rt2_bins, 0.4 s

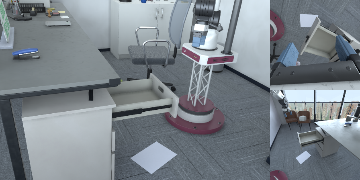R 497 560 911, 8 10 -99, 76 64 12, 94. Camera 1307 1660 1273, -34 -83 -45, -93 36 5

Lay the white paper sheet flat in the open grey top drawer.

0 118 107 54 148 125 76 0
